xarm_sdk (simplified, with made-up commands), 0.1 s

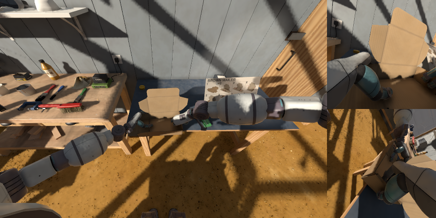R 597 -123 844, 43 -11 -90, -4 99 -15, 11, tips 23 44 152, 30 76 154, 6 75 152. L 635 104 823, 22 -78 -59, -95 -4 -31, 68, tips 35 -19 153, 30 -109 154, 6 -104 154. Base. Head 0 49. Camera 141 -1 1517, 66 0 -75, 0 -100 0
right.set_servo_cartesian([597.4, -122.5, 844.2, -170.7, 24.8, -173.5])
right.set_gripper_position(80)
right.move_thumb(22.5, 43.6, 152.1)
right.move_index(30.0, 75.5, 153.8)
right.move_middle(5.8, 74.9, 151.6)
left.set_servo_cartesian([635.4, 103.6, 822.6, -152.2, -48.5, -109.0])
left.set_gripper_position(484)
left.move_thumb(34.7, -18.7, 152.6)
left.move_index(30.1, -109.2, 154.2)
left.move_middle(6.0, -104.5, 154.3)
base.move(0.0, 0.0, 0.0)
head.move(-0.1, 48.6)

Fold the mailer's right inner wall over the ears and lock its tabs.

right.set_servo_cartesian([597.4, -120.3, 844.3, -170.7, 24.7, -173.3])
right.set_gripper_position(0)
right.move_thumb(24.5, 67.6, 143.1)
right.move_index(29.0, 59.5, 148.8)
right.move_middle(6.6, 72.3, 151.6)
left.set_servo_cartesian([634.2, 100.6, 813.0, -151.2, -47.2, -109.7])
left.set_gripper_position(537)
left.move_thumb(21.1, -11.4, 153.3)
left.move_index(30.1, -107.5, 154.5)
base.move(0.0, -0.1, 0.0)
head.move(0.0, 48.6)
